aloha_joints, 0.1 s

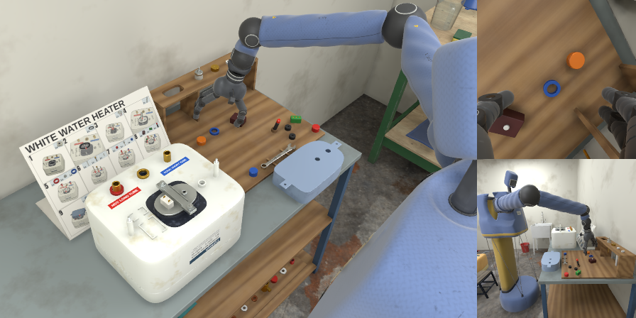R joints 95 45 -108 85 -60 5 85, 919 -315 90, 20 18 -96, 65 71 27, 128, tips 0 -74 177, 15 76 179, -15 76 179. Torso joints 705. Base. Camera -12 527 1113, 50 -52 -70, -67 -74 7
[1.662, 0.779, -1.881, 1.490, -1.056, 0.080, 1.475, 0.84, 0.000, -0.074, 0.177, 0.015, 0.076, 0.179, -0.015, 0.076, 0.179, 0.705, 0.000, 0.000, 0.000]

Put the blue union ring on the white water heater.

[1.676, 0.659, -1.933, 1.358, -1.178, 0.144, 1.408, 0.76, 0.000, -0.071, 0.177, 0.015, 0.066, 0.178, -0.015, 0.066, 0.178, 0.705, 0.000, 0.000, 0.000]
